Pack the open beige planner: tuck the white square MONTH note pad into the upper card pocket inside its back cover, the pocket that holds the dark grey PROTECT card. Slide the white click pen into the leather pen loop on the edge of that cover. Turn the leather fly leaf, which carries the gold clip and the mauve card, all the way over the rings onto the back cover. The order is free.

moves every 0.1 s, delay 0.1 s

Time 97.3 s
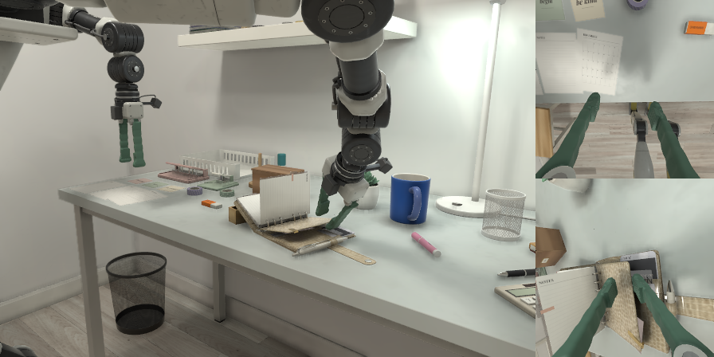C512 R535572488486580559549557434027e523466383 L404550548500600500565500424083e346443579

R500500500
R501500499
R502500498
R503500496
R504500494e500496498
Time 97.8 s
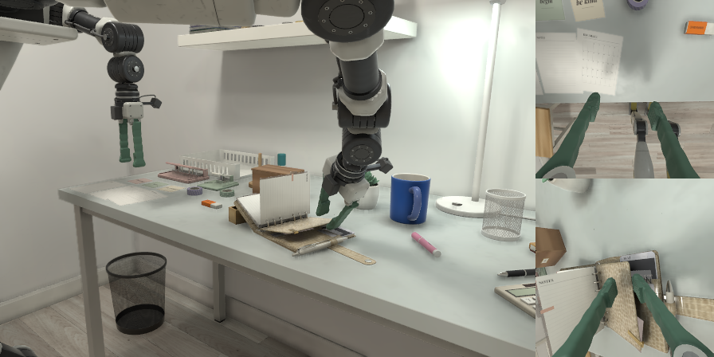C512 R536572487486580559549557434027e523466382 L404550548500600500565500424083e346443579

R505499494
R505493494
R504486494
R500472499
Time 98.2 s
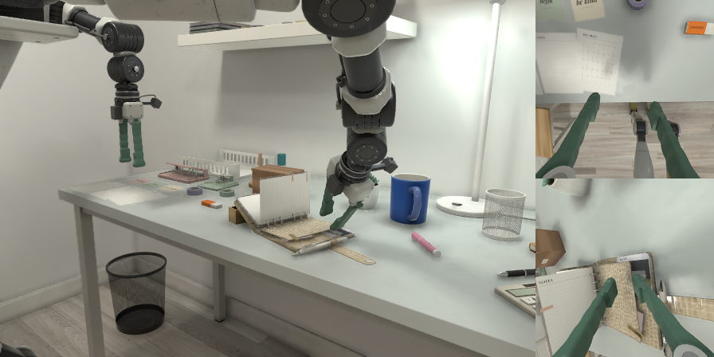C512 R538571485486580559549557434027e524465381 L404550548500600500565500424083e346443579

R495464506498500499500
R490471512493500495500
R487483516487500491500
R487491518485500489500
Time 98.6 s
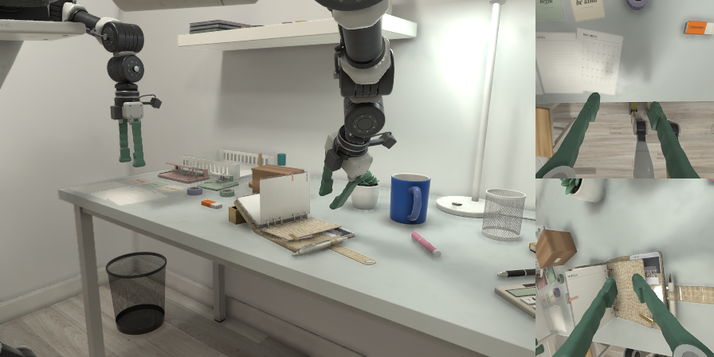C512 R536558487489582556551553432027e524457380 L404550548500600500565500424083e346443579

R487493518484500489500e495474552
R487494517484500489500e491475557
R487492517484500489500e486477559
R487492516484500489500
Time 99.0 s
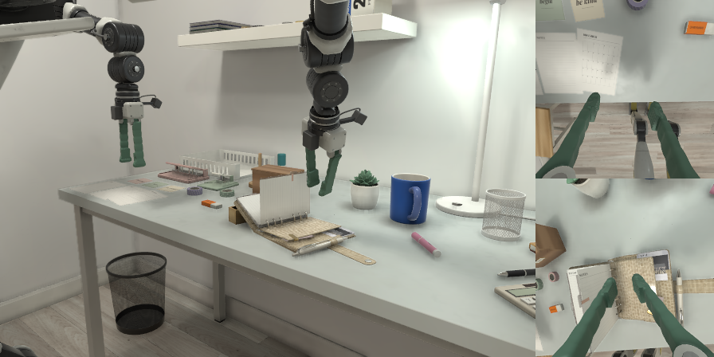C512 R531554494504593536558527423027e522446401 L404550548500600500565500424083e346443579

R487492517485500489500
R486495517489500492500
R487497517494500495500
R488499516
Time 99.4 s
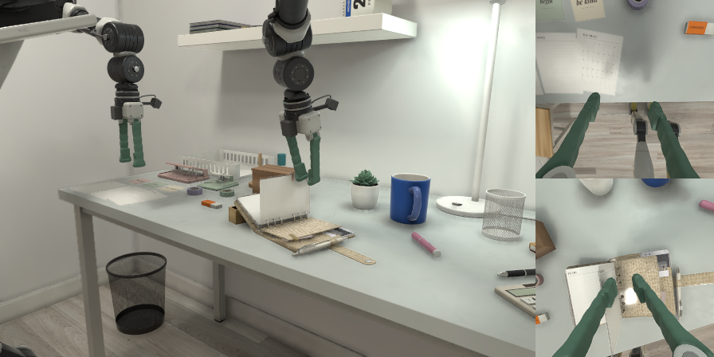C512 R525551501518597516560503420027e513440424 L404550548500600500565500424083e346443579

R488500516
R488499516
R488495515
R491478512
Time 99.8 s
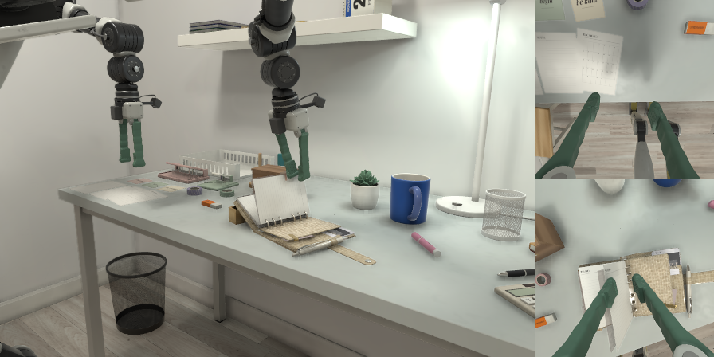C512 R519551508519597515560500420027e509440433 L404550548500600500565500424083e346443579

R493459509e490473504
R495449507
R495452506
R497471504499500500500
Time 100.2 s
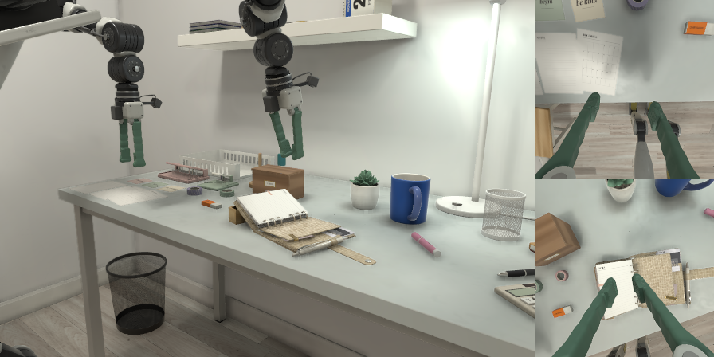C512 R516536513520597515560500420027e505431434 L404550548500600500565500424083e346442579

hold
hold
hold
R501496486500500500524 L500500500500500500540
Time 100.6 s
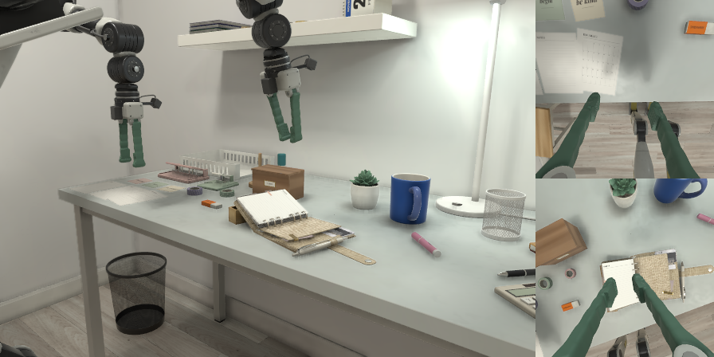C512 R515529514520597514560499420027e504427435 L404550548500600500565500424083e346443579

R501493472500500500540 L500500500500500500540
R502492467500500500540 L500499499500500500540
R503493466500500500540 L500499499500500500534
R503493468500500501540
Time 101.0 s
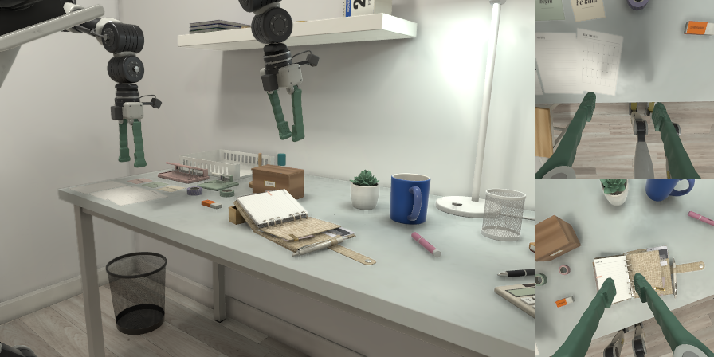C512 R516526505520597514560499420038e508425426 L404550548500600500565500424103e346443579

R502493468500500501540e508491470
R502493468499500500540
R502493470499500500540
R501496482500500500530
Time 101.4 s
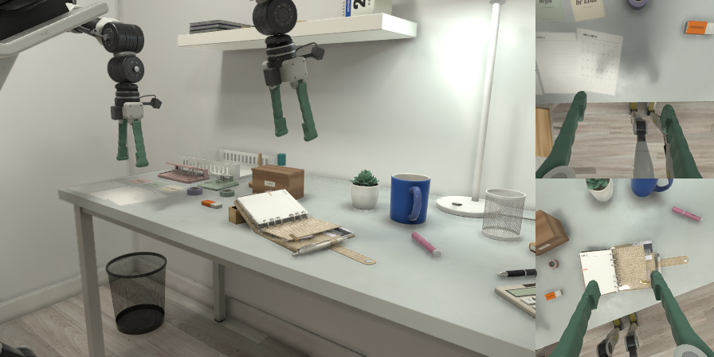C512 R517523490520597514560500420094e512421412 L404550548500600500565500424124e346443579

R501499494
hold
R500500501 L500501501
hold
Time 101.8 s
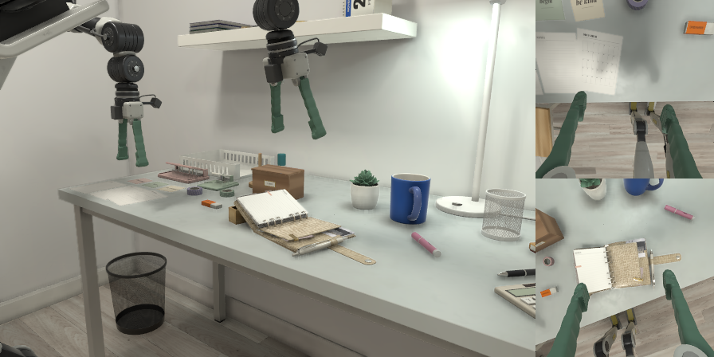C512 R518522486520597515560500420124e513420407 L404550548500600500565500424124e346443579

hold
hold
hold
hold
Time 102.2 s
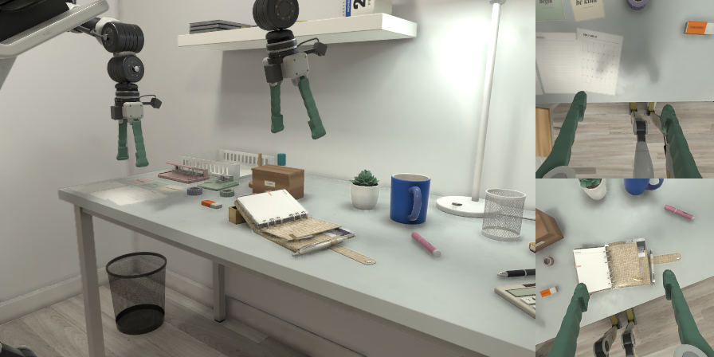C512 R517522485520597515560500420124e513420407 L404550548500600500565500424124e346443579

hold
hold
hold
hold
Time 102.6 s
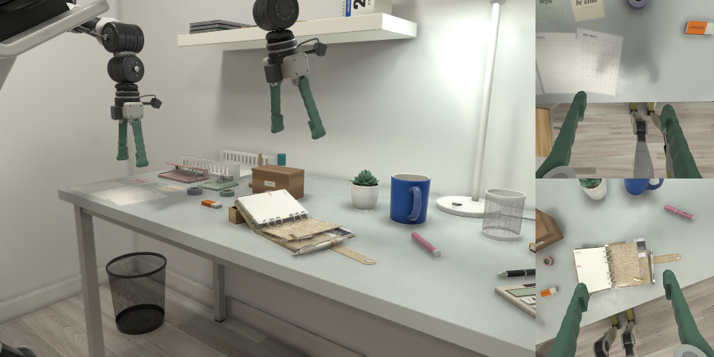C512 R517522486520597514560500420124e513420407 L404550548500600500565500424124e346443579

hold
hold
hold
hold
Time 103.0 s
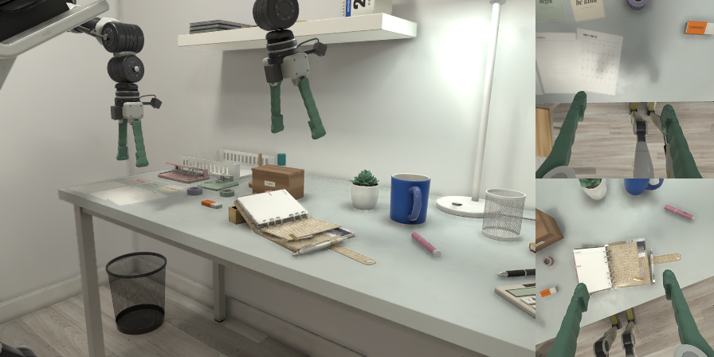C512 R517522485520597514560500420124e513420407 L404550548500600500565500424124e346443579

done
